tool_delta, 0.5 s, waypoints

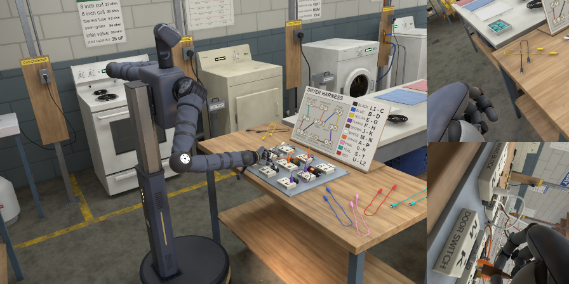R 226 801 1627, 88 46 16, -15 -5 99, 1, tips 18 34 106, 20 56 108, 7 45 62, -11 43 55, -22 43 50. L -229 593 2288, 11 94 -32, -94 0 -33, 13, tips 17 -27 106, 18 -67 108, 6 -44 74, -10 -40 66, -21 -39 60. Base. Camera 865, -3 38 92, 100 8 0

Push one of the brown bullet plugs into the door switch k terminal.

R508501504499499500499t502510494i501490493m500500500r500500500l501499500 L500500500t500500500i500500500m500500500r500500499l501500500 B500500500
